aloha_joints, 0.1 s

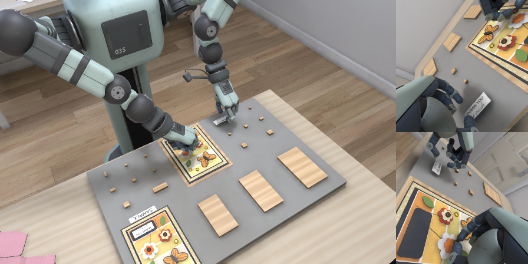R joints 126 17 38 108 10 -4 -58, 484 -12 841, 0 -1 -100, 50 86 -1, 1, tips 15 28 90, 16 46 92, 6 37 57, -8 35 51. L joints 134 27 40 137 50 27 7, 429 157 837, -1 0 -100, -100 0 1, 14, tips 14 -21 90, 14 -58 92, 6 -36 62, -8 -34 55. Torso joints 629. Base. Camera 1006 -243 1516, -61 32 -73, 51 86 -5
[2.332, 0.471, 0.703, 2.386, 0.868, 0.471, 0.117, 0.17, 0.014, -0.021, 0.090, 0.014, -0.058, 0.092, 0.006, -0.036, 0.062, -0.008, -0.034, 0.055, 2.207, 0.290, 0.666, 1.883, 0.174, -0.073, -1.005, 0.01, 0.015, 0.028, 0.090, 0.016, 0.046, 0.092, 0.006, 0.037, 0.057, -0.008, 0.035, 0.051, 0.629, 0.000, 0.000, 0.000]

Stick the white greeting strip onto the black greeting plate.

[2.299, 0.460, 0.691, 2.380, 0.857, 0.509, 0.118, 0.17, 0.014, -0.022, 0.090, 0.014, -0.057, 0.092, 0.006, -0.036, 0.062, -0.008, -0.034, 0.055, 2.179, 0.283, 0.658, 1.874, 0.162, -0.053, -1.017, 0.00, 0.015, 0.031, 0.089, 0.016, 0.045, 0.091, 0.006, 0.037, 0.057, -0.008, 0.035, 0.052, 0.629, 0.000, 0.000, 0.000]
